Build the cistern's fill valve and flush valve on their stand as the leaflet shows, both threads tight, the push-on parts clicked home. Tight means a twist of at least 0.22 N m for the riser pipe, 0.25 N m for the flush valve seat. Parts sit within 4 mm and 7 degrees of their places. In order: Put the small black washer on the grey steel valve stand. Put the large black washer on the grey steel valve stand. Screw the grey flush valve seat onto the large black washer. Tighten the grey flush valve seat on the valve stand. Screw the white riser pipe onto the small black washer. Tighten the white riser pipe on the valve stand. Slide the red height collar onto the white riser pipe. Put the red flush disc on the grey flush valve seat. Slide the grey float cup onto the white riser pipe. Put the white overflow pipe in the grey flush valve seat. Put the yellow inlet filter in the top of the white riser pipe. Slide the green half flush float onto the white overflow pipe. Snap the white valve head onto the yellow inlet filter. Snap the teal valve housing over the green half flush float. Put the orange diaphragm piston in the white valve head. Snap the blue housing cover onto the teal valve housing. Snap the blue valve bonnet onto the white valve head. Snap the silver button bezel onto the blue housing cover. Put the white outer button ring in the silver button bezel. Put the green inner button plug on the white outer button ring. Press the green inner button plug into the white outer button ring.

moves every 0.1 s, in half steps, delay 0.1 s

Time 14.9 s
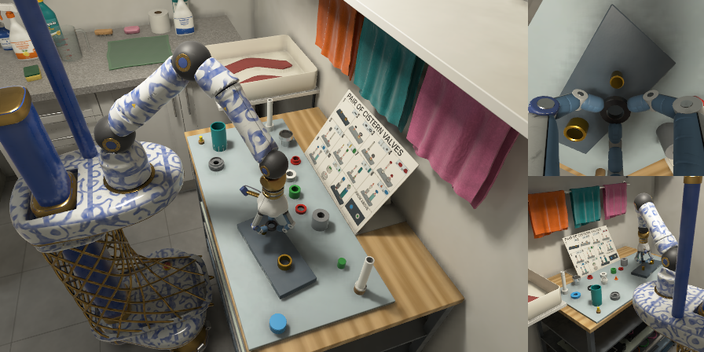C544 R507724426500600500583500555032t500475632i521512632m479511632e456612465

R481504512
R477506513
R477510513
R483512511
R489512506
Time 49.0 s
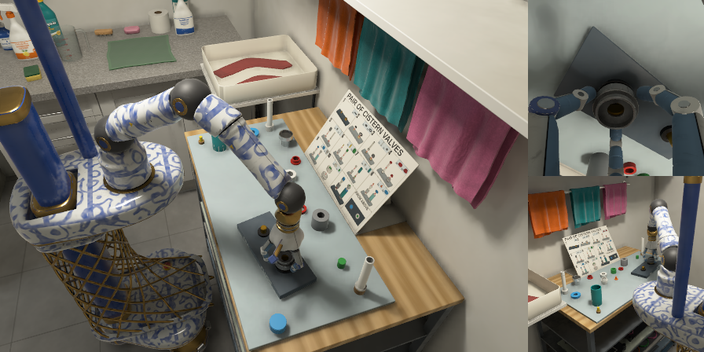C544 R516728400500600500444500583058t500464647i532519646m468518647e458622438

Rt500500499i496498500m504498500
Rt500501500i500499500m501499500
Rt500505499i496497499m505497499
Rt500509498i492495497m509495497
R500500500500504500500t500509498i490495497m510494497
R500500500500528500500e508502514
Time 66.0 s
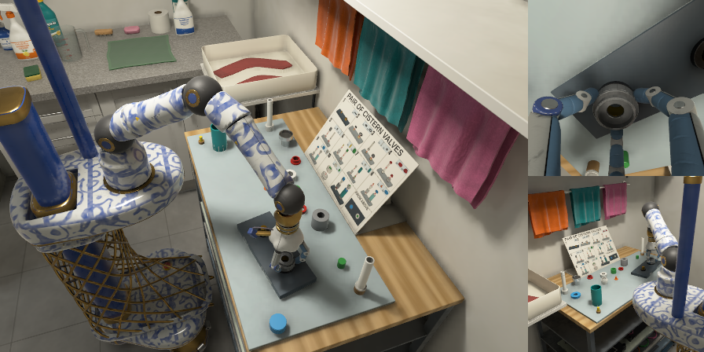C544 R516729401500600500571500570052t500467646i529517646m470519647e465626449

R499500498498606501500
R497500499499606498500
R497500499499606498500e514516527
R497500499498606501500
R499500498498606501500
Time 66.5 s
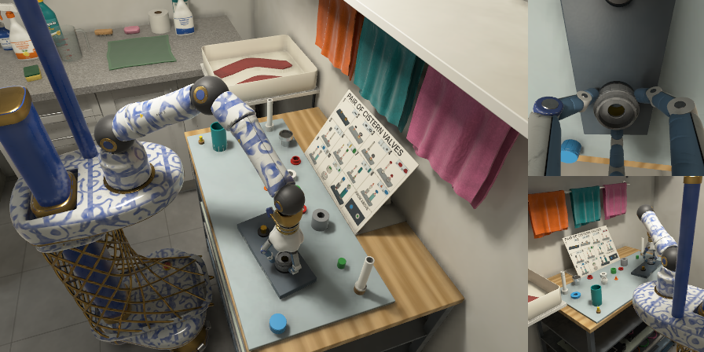C544 R516729401500600501597500476052t500467646i529518646m470519647e468631455

R497500497499606498500
R497500497497606499500
R497500499498606501500e510520522
R497498499500600500500
R497498499497592499500
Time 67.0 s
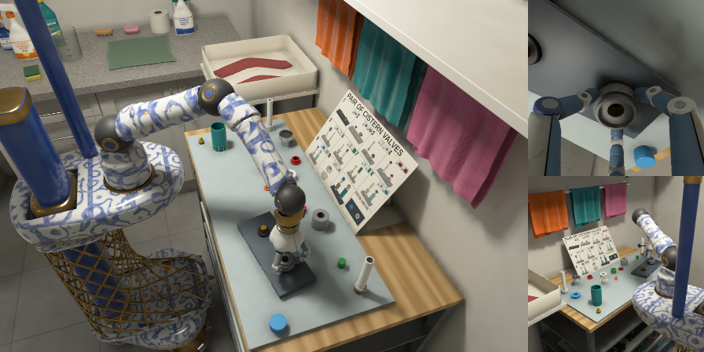C544 R516730401500600501532501405052t500467647i530516646m471519646e471635460

R497500499497578499500i480495494m513485494
R497500499500560500500i478499494m511484495e507516512
R499500498500540500500i477502494m510482495
hold
Ri476505494m509479494
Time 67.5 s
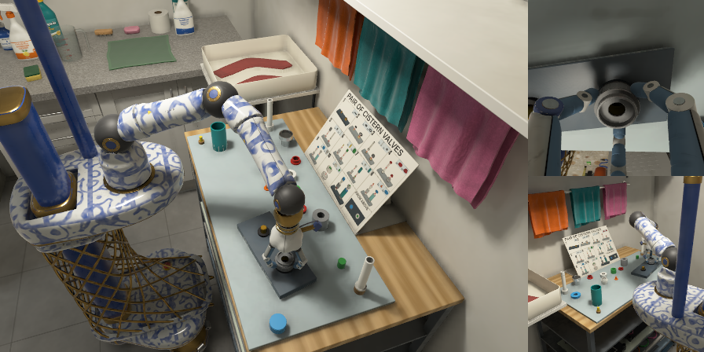C544 R516730401500600501478501402051t500467647i533509646m475521646e472638463

Ri475506494m508478494
hold
Rt500507498i488501497m506490497
Rt500501500i501499500m501500500
Rt500499500i501499500m499501500
Rt500499500i501500500m498501500
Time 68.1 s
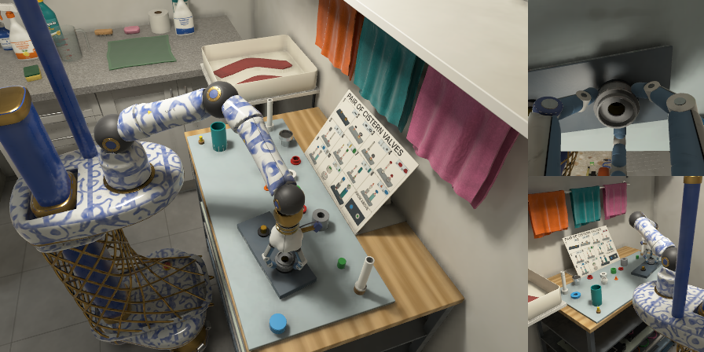C544 R515730400500600500478500403054t500465647i535510646m475522646e472638463

Rt500499500i501501500m497500500
Rt500498500i502502500m497501500
Rt500495499i503506500m494501500
Rt500495499i500507500m494499500
Rt500497500i499506501
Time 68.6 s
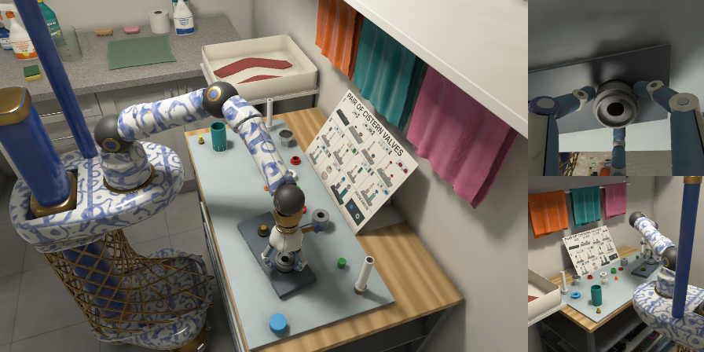C544 R516730400500600500477500403064t500460646i537515646m468523646e472638463

Ri499504500m497498500
Rt500501500i499503500
hold
hold
R500476500t500498500i502502500m497501500
R498454501
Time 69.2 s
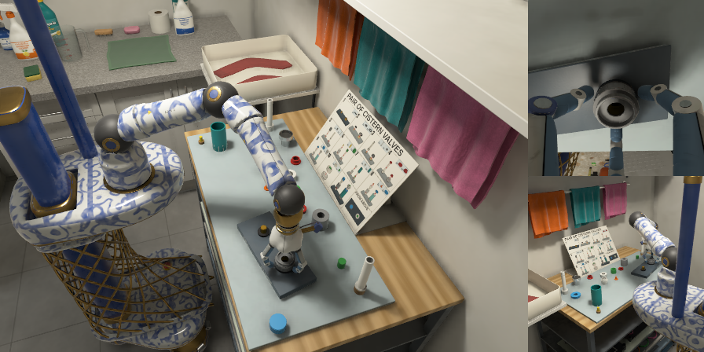C544 R516728400500600500477500403066t500459646i535520646m465521646e472637463

R499454503
R499464509500498500500t500503500i498499500m502498500
R499466530500488500500t500509500i492495500m508495500
R498462556500480500500t500512500i490494500m510494500
R497458578500470500500t500512500i490494500m510494500
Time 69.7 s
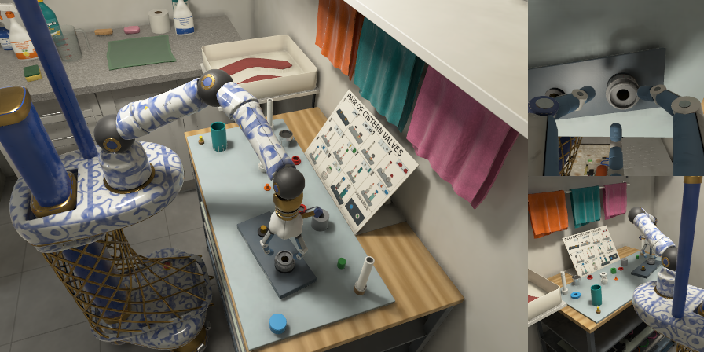C544 R515717407501600500485500401054t500466646i531518646m469518646e468628469

R496458591501462502500t500502500i498499500m502499500
R494458598501454502500t500506498i492495498m508496498e463458565
R495460600501450502500t500502500i497498500m503498500
R495464600501446502500t500504499i495497499m504497499
R495466600501444502500t500499501i501500501m499500501
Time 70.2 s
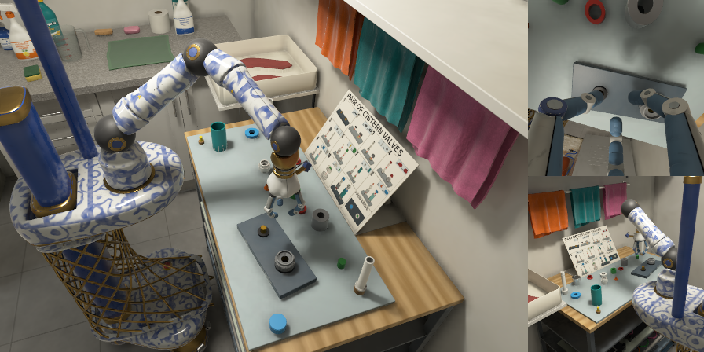C544 R514706434501600500529500404037t500473646i523513646m477513646e456616485

R495466600501442502500t500502500i497498500m503499500
R495470600501440502500t500507498i491495497m509495497
R496474596501440502500t500501500i498499500m502499500
R497474593501440502500t500497501i504502501m497502501e463478527
R497476593501440502500e464482524
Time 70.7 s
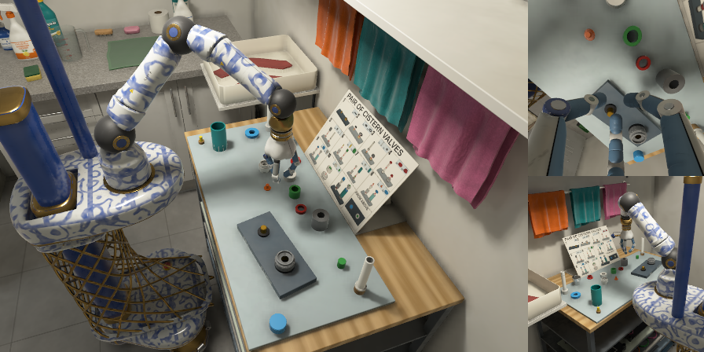C544 R512698461500600500576500435031t500475646i520511646m480511645e444606494

R497480593501440502500e466484517
R496482591501438502500e471486515
R496484591503440501500e473488514
R495488594503440501500
R495488594500440500500
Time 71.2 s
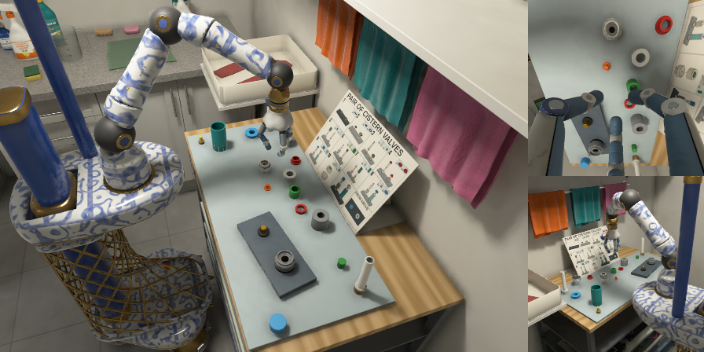C544 R511693487500600500599500489038t500473646i523513646m477513646e435603499

R496488596500440500500
R496492598501440502500
R495494600501440502500
R494496603502440499500
R495500605502440499500e500516528
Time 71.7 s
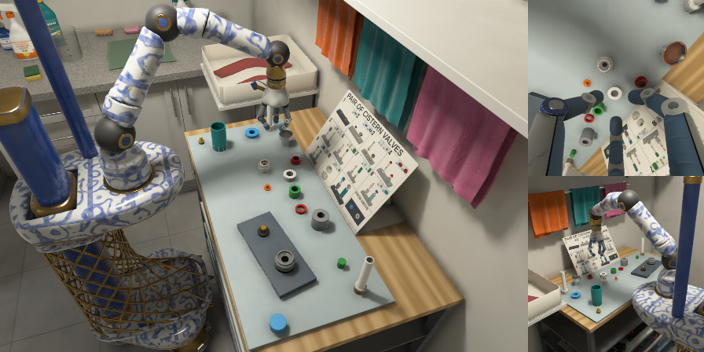C544 R509691514500600499589500546038t500473646i524513646m477513646e433604503

R495502607501444502500e505524535
R495506607501448502500e508528533
R495508605502450499500
R495510605502454499500
R495514605500460500500
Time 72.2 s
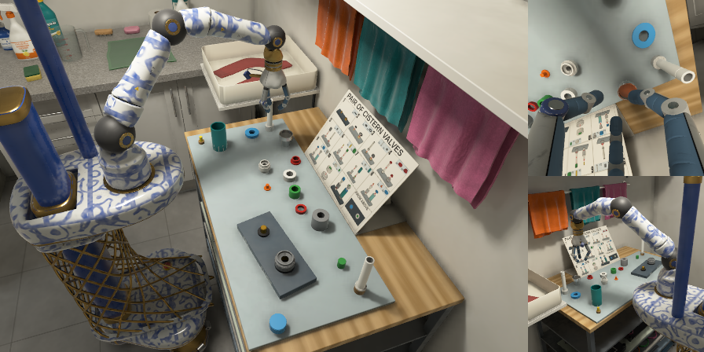C544 R508692544500600499556501583038t500473646i524513646m477513646e435612513

R496516602502468499500
R495516594502478499500
R495512572502490499500
R498508552
R499504532
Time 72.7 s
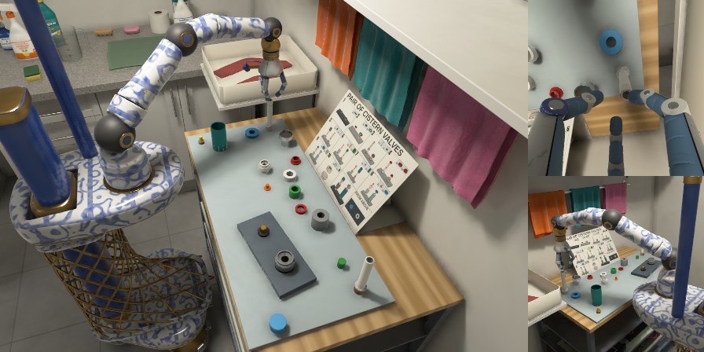C544 R507696566500600499540501592038t500473646i524513646m477513646e440625521

R498504518
R498502507
hold
hold
R501516497
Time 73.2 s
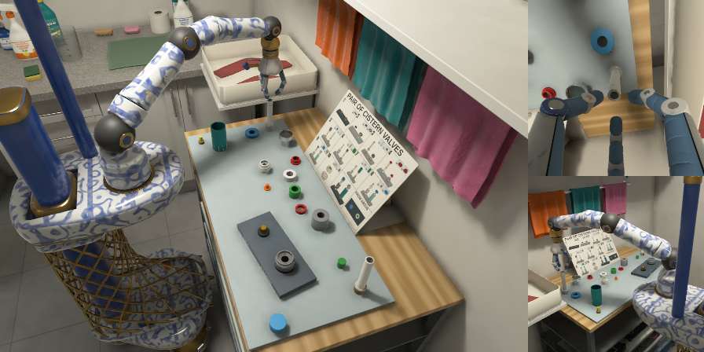C544 R507696569500600500541500591038t500473646i524513646m477513646e440627522

R500534496
R499540496500498500500
R499536498
R500526500500500500500
R500518500
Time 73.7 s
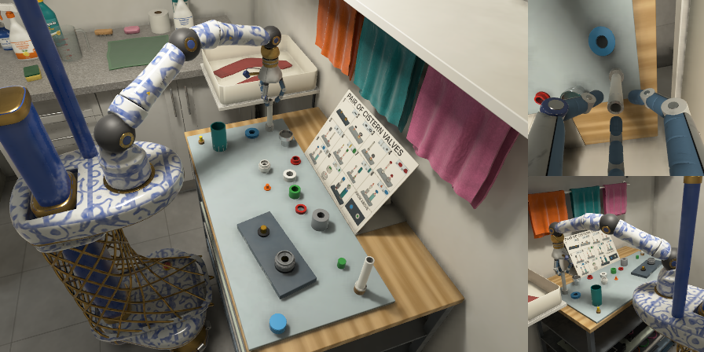C544 R507705568500600500540500592038t500473646i524513646m477513646e441629523

hold
hold
hold
Rt500505500i496498500m503498500
hold
Rt500505500i496498500m503498500
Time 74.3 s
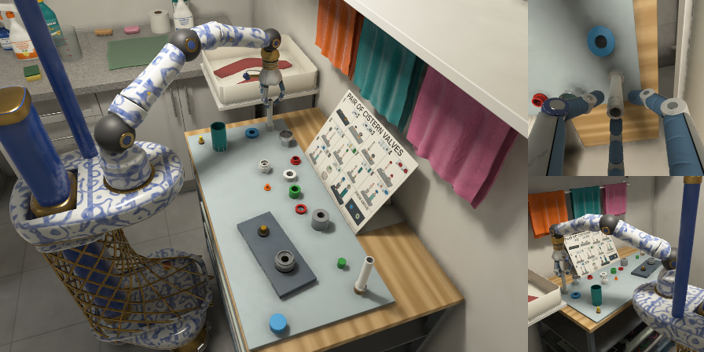C544 R506706568500600500540500592032t500477646i521512646m479512646e441629523

Rt500505500i496498500m503498500
Rt500505500i496498500m503498500
Rt500505500i496498500m503498500
Rt500505500i496498500m503498500
Rt500505500i496498500m503498500
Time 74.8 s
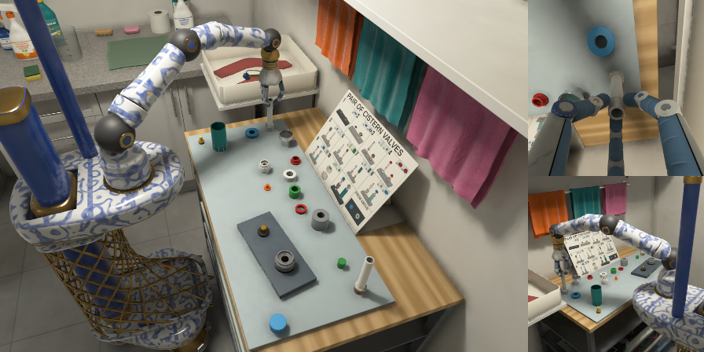C544 R506706568500600500540500592020t500484647i516509647m483510646e441629523

Rt500505500i496498500m504498500
Rt500502499i498499499m502499499
Rt500505497i493496496m507496497
Rt500508495i488493493m511493494
Rt500509495i488492493m512493493
hold
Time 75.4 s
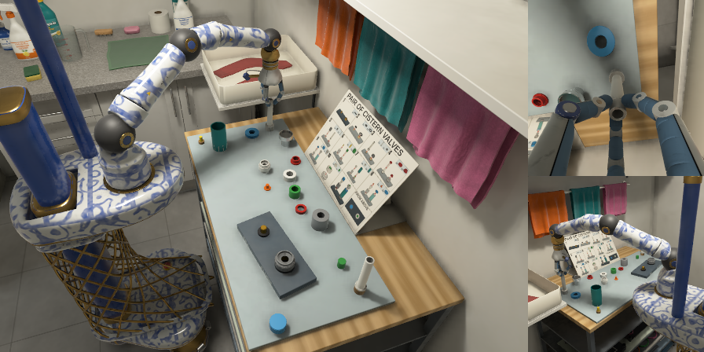C544 R506706568500600500540500592016t500486646i514508646m485509646e441629523

Ri488493494m511494494
hold
Ri488494494
R500490500
R500474500
R499464498e494492500
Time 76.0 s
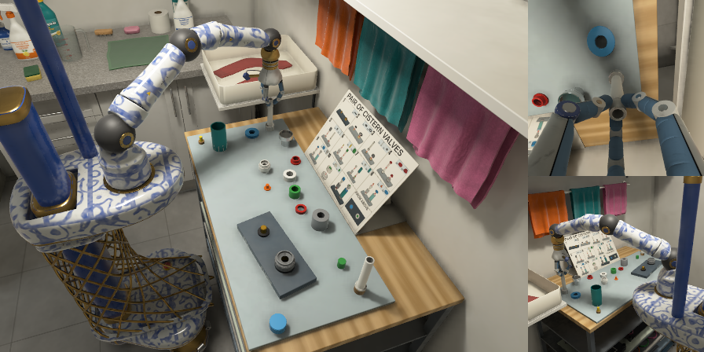C544 R506705568500600500540500592016t500486646i514508646m485509646e441628523

R498464494
R494470479500496500500
R487474449500490500500
R480476424500486500500
R478476408498480501500
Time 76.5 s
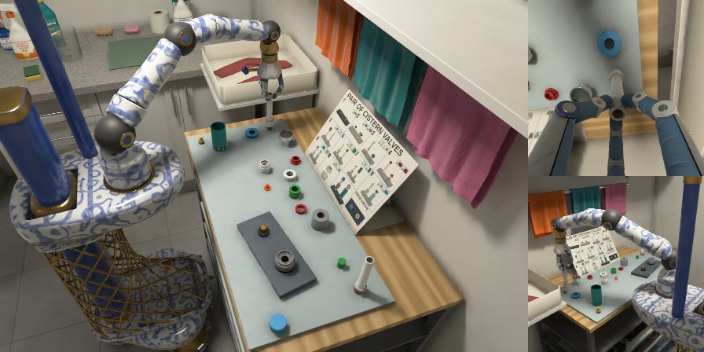C544 R504697561500600500535500594016t500486646i514508646m485509646e435617518

R479478399498476501500
R480480396499474503500
R484482395499470503500
R486484394498468501500
R488486394498468501500e480462448
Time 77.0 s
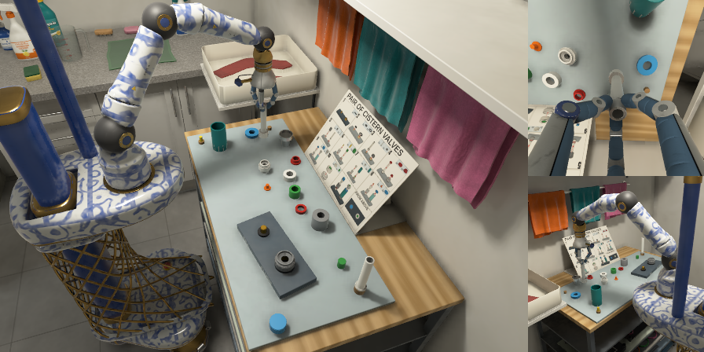C544 R499692533500600501511499599016t500486646i514508646m485509646e428600501

R491488392498466501500e483470451
R496490394498466501500
R498490394498464501500
R499492396498464501500
R501496395498466501500
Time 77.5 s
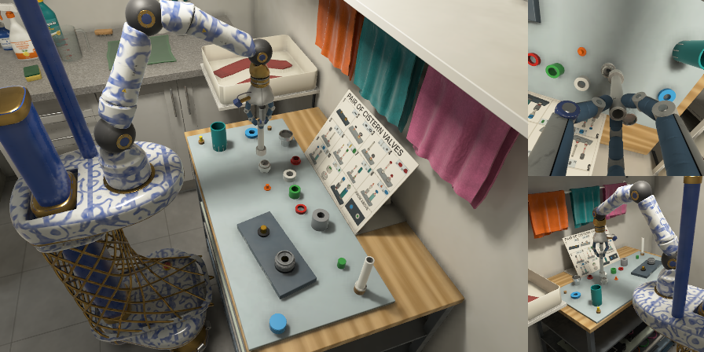C544 R497689504500600501478499598016t500486646i514508646m485509646e425593487

R505498393498466501500
R509498394498466501500
R511500393498468501500
R512502395498470501500
R512502395498472501500e519506478
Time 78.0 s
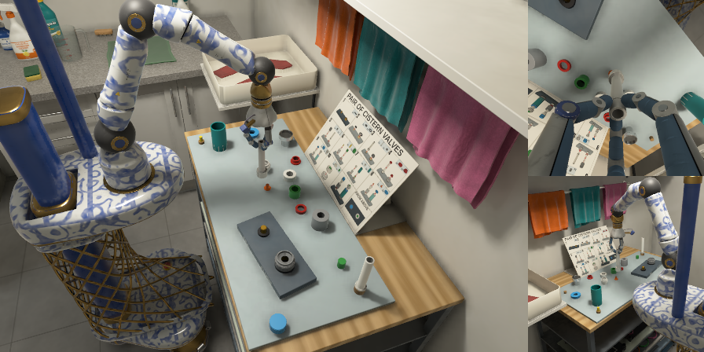C544 R499689474500600500449500586016t500486646i514508646m485509646e427591477

R512502395498476501500e524508478
R512502397500478500500e526508473
R511502400500482500500
R506502414498488501500
R502500437
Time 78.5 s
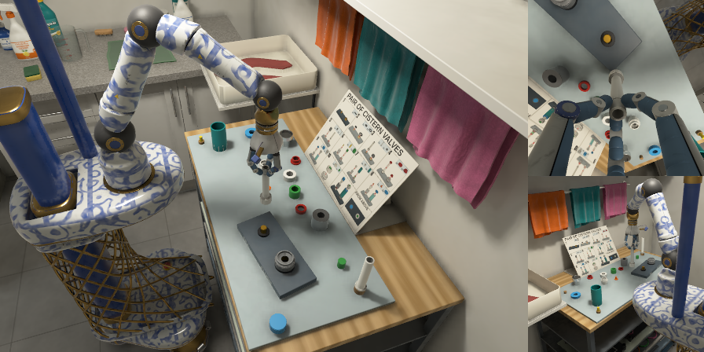C544 R503690446499600500432499573016t500486646i514508646m485509646e434594469

R502498459
R501498474499500498500
R499500487
hold
hold
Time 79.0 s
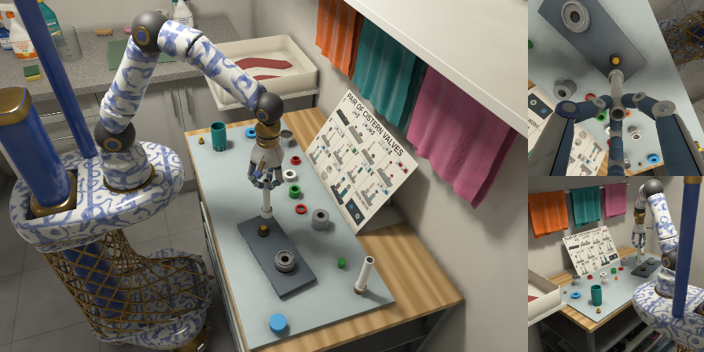C544 R503690437500600500431500572016t500486646i514508646m485509646e435594467

R497502486
R492504473
R490508467
R491510469
R493510477
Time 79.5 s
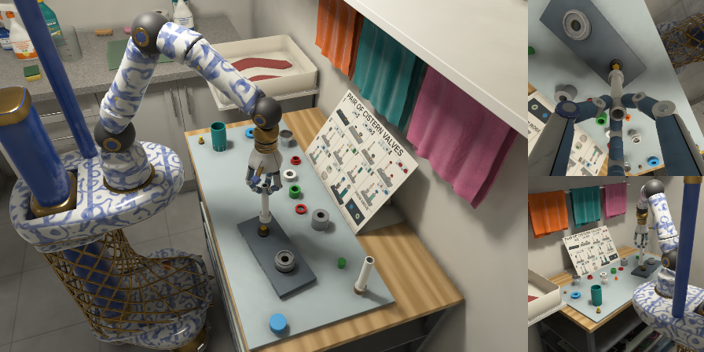C544 R501691432500600500431500573016t500486646i514508646m485509646e435595465

R497512486
R500512494
R499512498
R498514501
R500512500
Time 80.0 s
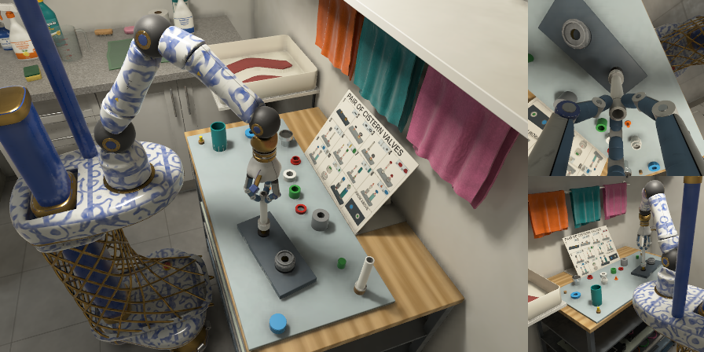C544 R501695429500600500431500573016t500486646i514508646m485509646e437596464

R500506500i487494493
R501502502
hold
hold
R501504497
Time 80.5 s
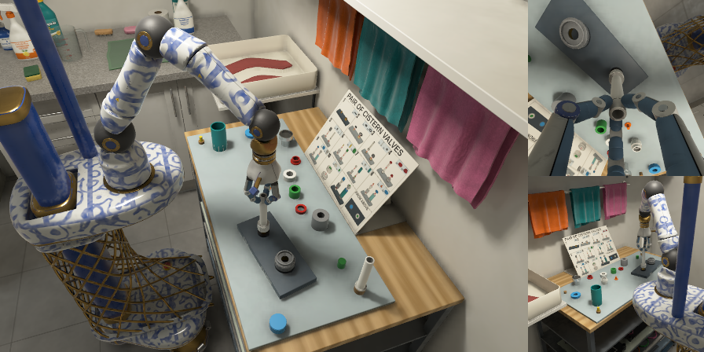C544 R501696429500600500431500573016t500486646i514508646m485509646e437596464

R501508497503500501500
R501508497
R501506497503504501500
R499502498500530500500
R497500499500560500500e506504517
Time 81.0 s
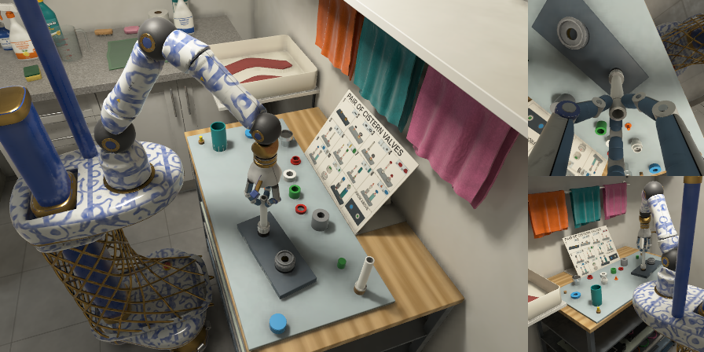C544 R501698429499600502434498576016t500486646i514508646m485509646e439597463

R497500499500586500500
R497500499500606500500
R496500500500614500500t500507497i487496494m510491495
R496500501497616499500e508508531
R498500501497616499500
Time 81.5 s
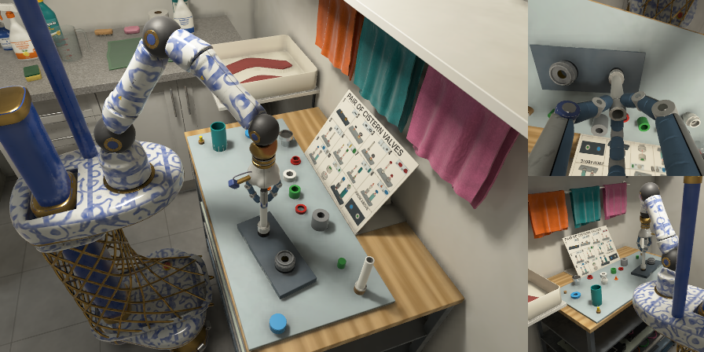C544 R500698429501600502520498598016t500487646i514507646m485510646e441598470

R498500501500616500500
R498500501500616500500e513514534
R499500503500616500500i486497494m509490494
R499500503499616498500
R500500500499616498500e517520539
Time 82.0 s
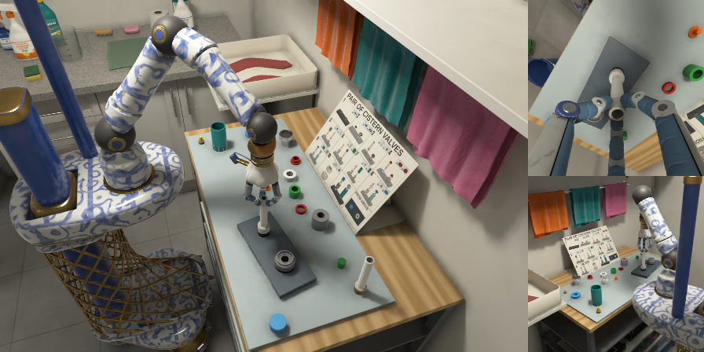C544 R500698429501600500597499526015t500486646i514507646m485509646e444602479

R501500502500616500500
R501500502500614500500
R500498500499614498500e521532539
R500498500499616498500
R502500499499616498500i486498493
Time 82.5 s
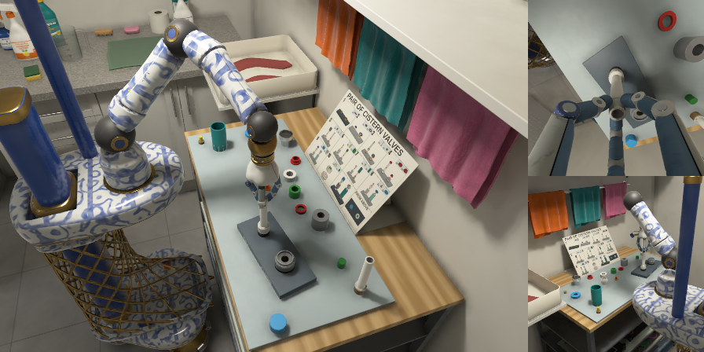C544 R500698430501600499567499426016t500486646i514507646m485509646e450610490

R502500499500616500500e525540531
R502498499500616500500
R502498499497616499500
R499498498499616498500e524542523
R499498498499616498500
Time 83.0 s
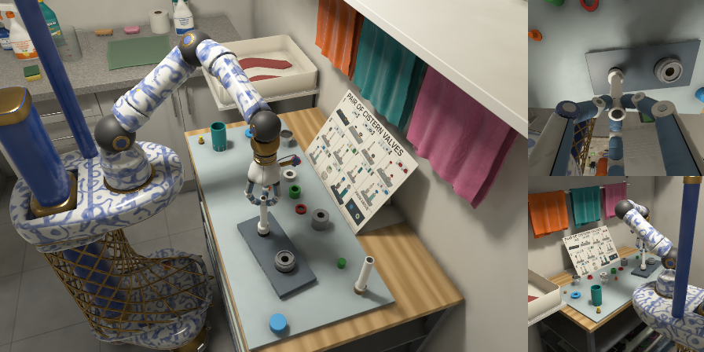C544 R501698430499600498463498407016t500486646i514507646m484509646e456621497

R499498498500610500500
R499498498500602500500e516534509
R499498498499582498500
R500498500499560498500
R498498501500534500500
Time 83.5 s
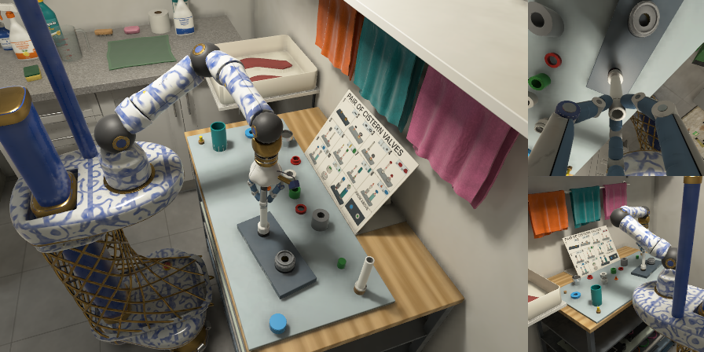C544 R501699429499600500404499472016t500486646i513508646m484509646e460629499

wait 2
Rt500506497i490498496m508492495
Rt500502499i497500499m503497499
Rt500499500i501500500m499500500
Rt500499500i501501500m499501500
Rt500498500m498501500
R500500500t500498500i501502500m498501500
Rt500494500i504503500m496502500
